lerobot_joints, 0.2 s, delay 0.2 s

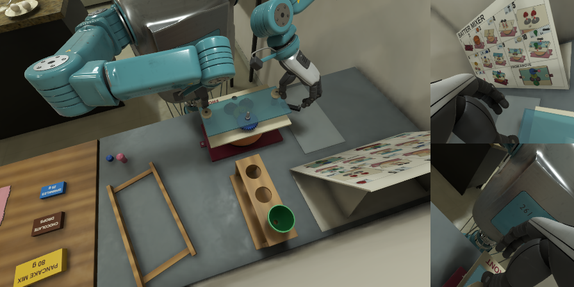R joints 113 28 -95 99 139 -95 -97, 363 -98 173, 0 0 -100, -98 18 -1, 39, tips 21 23 123, 24 77 125, 6 77 125. L joints 124 23 -105 108 77 -95 117, 513 117 172, 0 0 -100, -82 -58 0, 43, tips 12 -19 124, 24 -77 125, 7 -77 125. Torso joints 261. Base. Camera 741 -244 603, -46 20 -87, 52 85 -8
{"right_j1.pos": 113.4, "right_j2.pos": 27.7, "right_j3.pos": -95.1, "right_j4.pos": 99.5, "right_j5.pos": 138.8, "right_j6.pos": -94.8, "right_j7.pos": -97.3, "right_grip.pos": 41, "right_thumb_x.pos": 21.2, "right_thumb_y.pos": 23.2, "right_thumb_z.pos": 123.4, "right_index_x.pos": 23.9, "right_index_y.pos": 77.0, "right_index_z.pos": 125.3, "right_middle_x.pos": 6.2, "right_middle_y.pos": 77.4, "right_middle_z.pos": 125.2, "left_j1.pos": 123.8, "left_j2.pos": 23.4, "left_j3.pos": -105.2, "left_j4.pos": 108.1, "left_j5.pos": 76.7, "left_j6.pos": -95.2, "left_j7.pos": 116.7, "left_grip.pos": 45, "left_thumb_x.pos": 11.6, "left_thumb_y.pos": -18.9, "left_thumb_z.pos": 123.6, "left_index_x.pos": 23.7, "left_index_y.pos": -77.3, "left_index_z.pos": 125.3, "left_middle_x.pos": 6.8, "left_middle_y.pos": -77.2, "left_middle_z.pos": 124.9, "t1.pos": 261.4, "forward.pos": 0.0, "left.pos": 0.0, "turn_left.pos": 0.0}

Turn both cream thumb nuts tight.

{"right_j1.pos": 112.2, "right_j2.pos": 25.4, "right_j3.pos": -94.8, "right_j4.pos": 91.4, "right_j5.pos": 137.5, "right_j6.pos": -98.8, "right_j7.pos": -101.4, "right_grip.pos": 48, "right_thumb_x.pos": 11.6, "right_thumb_y.pos": 15.7, "right_thumb_z.pos": 124.6, "right_index_x.pos": 23.9, "right_index_y.pos": 76.8, "right_index_z.pos": 125.4, "right_middle_x.pos": 6.1, "right_middle_y.pos": 77.1, "right_middle_z.pos": 125.3, "left_j1.pos": 124.3, "left_j2.pos": 19.9, "left_j3.pos": -103.4, "left_j4.pos": 111.6, "left_j5.pos": 79.1, "left_j6.pos": -98.0, "left_j7.pos": 123.1, "left_grip.pos": 48, "left_thumb_x.pos": 15.8, "left_thumb_y.pos": -16.3, "left_thumb_z.pos": 124.3, "left_index_x.pos": 23.8, "left_index_y.pos": -77.8, "left_index_z.pos": 125.4, "left_middle_x.pos": 6.8, "left_middle_y.pos": -77.1, "left_middle_z.pos": 124.9, "t1.pos": 260.8, "forward.pos": 0.2, "left.pos": 0.0, "turn_left.pos": 0.0}
